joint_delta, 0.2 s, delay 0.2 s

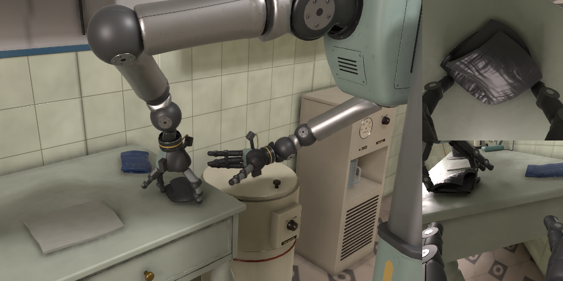R joints 42 6 -91 54 -9 36 126, 455 234 856, -6 98 -17, 100 6 0, 126, tips 0 -75 145, 23 100 132, 0 74 147, -23 103 129. L joints 10 86 -45 116 -49 -13 148, 347 407 868, 11 -16 -98, -80 -61 1, 100, tips 0 60 145, 23 -103 129, 0 -58 147, -23 -103 129. Torso joints 846. Camera -634 701 1393, 87 -34 -34, -37 -93 0

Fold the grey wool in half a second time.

R501501500502499497501500t500500499i500503497m500500500r500500500 L506517507518489511517488t500493500i500500500m500507500r500501500
